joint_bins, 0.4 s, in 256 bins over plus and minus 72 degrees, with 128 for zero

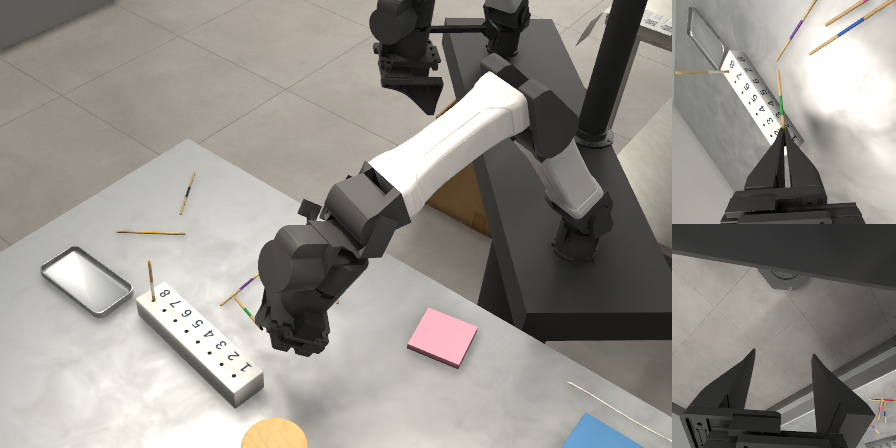R joints 53 32 68 79 92 50, 270 27 106, 4 0 -100, -5 100 0, 75. L joints -32 36 75 42 74 69, 540 499 79, 51 -1 -86, -86 -13 -50, 3. Camera 499 1192 885, -5 -73 -68, -100 4 4

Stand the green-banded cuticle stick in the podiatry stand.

128 128 128 128 128 128 255 142 133 104 126 145 82 0
